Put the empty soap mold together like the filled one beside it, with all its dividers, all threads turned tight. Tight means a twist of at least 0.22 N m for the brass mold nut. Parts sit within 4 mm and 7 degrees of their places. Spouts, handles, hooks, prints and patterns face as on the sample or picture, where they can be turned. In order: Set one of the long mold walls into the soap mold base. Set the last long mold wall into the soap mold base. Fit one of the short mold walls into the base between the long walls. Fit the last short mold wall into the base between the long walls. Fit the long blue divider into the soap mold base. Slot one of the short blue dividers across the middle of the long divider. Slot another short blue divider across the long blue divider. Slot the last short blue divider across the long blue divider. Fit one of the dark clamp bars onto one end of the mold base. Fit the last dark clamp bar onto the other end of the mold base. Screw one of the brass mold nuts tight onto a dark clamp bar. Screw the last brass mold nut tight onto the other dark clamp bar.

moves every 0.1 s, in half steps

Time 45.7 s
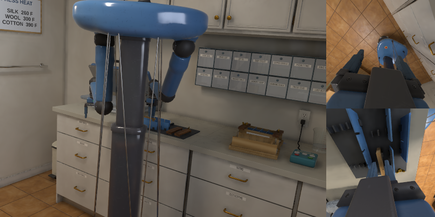C512 R489628780500600500447500415024e511573704 L396626727500600500599500512094e425589656

R500512500
R500526500
R502532499
R502530499
R500526500
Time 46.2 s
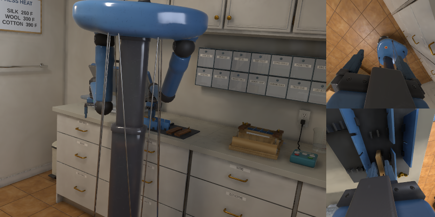C512 R489635780500600500447500415024e512573703 L396626727500600500599500512094e425589656

R500518500
hold
hold
R500500500
hold
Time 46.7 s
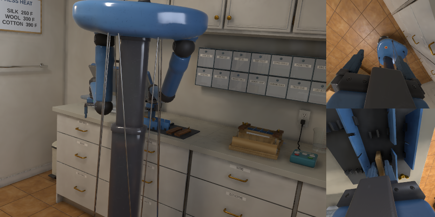C512 R489637780500600500447500415024e512573704 L396626727500600500599500512094e425589656

R500498500500500500476
R500498500
hold
hold
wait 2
R500498500
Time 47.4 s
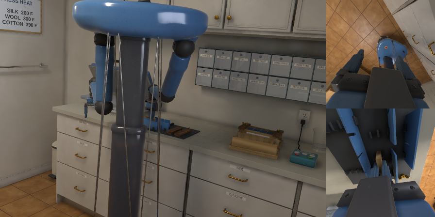C512 R489637780500600500447500415011e512573704 L396626727500600500599500512094e425589656

R500486500
R500472500
R500460500
R503448498500498500500
R517432496500490500500
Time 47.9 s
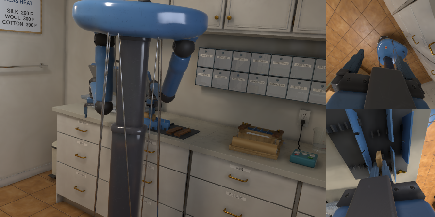C512 R489628780500600501447500415011e512573703 L396626727500600500599500512094e425589656

R531420493503482500500
R555426488506476501500
R579440484507472500500
R594460481509472499500
R603476480509472499500
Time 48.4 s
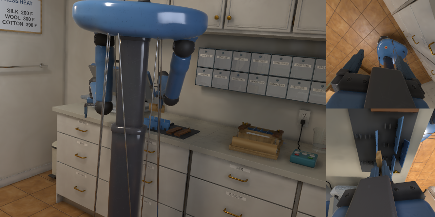C512 R506610777499600507468506405011e519578698 L396626727500600500599500512094e425589656

R606488477507472495500
R606494477505472494500
R605498476505472494500
R603500472504472492500
R602502468501472492500
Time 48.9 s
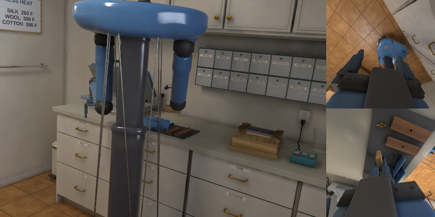C512 R535609770501599512495513401011e529582690 L396626727500600500599500512094e425589656

R602500465501470492500
R600500462501470492500
R599500460500472490500
R598500456499472491500
R596498452499472491500
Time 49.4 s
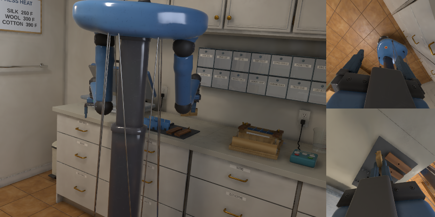C512 R563609759504599514523513404011e537585683 L396626727500600500599500512094e425589656

R594498449496472491500
R592500446496472491500
R591500442497472492500
R589500438496472491500
R587498437494472492500
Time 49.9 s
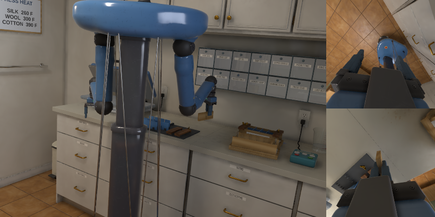C512 R588609744508599513549507413011e543586677 L396626727500600500599500512094e425589656

R585498433493472493500
R581500431493472493500
R579500428494472492500
R579498428494472495500
R578498426494472495500
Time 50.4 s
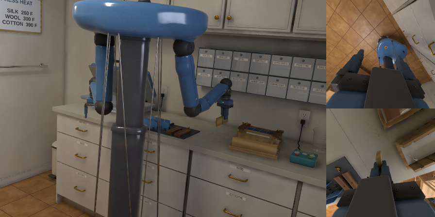C512 R611609724511599510571500429011e550585672 L396626727500600500599500512094e425589656

R578500426491472494500
R576500427491472497500
R569502435491474501500
R559506444492478506500
R537518459490482510500
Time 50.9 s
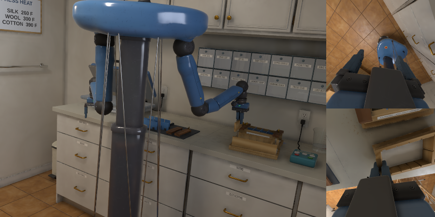C512 R631610706508600505586496449011e560582669 L396626727500600500599500512094e425589656

R520526476491486511500
R508526490492492510500
R499522496496496508500
R497512500
R500502500500498500500
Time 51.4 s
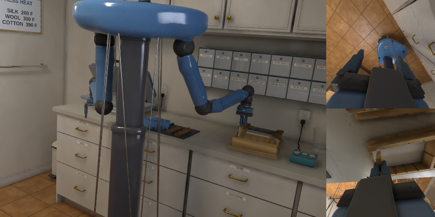C512 R633616702500600500590500456011e564581670 L397626727500600500599500512094e425589656

hold
hold
hold
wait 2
R501500502
hold
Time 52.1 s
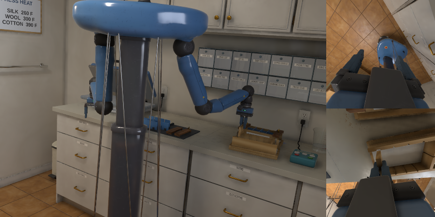C512 R634616702500600500590500457011e564580670 L396626727500600500599500512094e425589656

hold
hold
R498504501
R498510501
R500512500
R500510500
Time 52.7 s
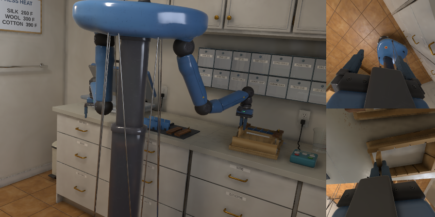C512 R633618703500600500590500457011e564581670 L396626727500600500599500512094e425589656

R499510498
R499508498
R500504500
hold
hold
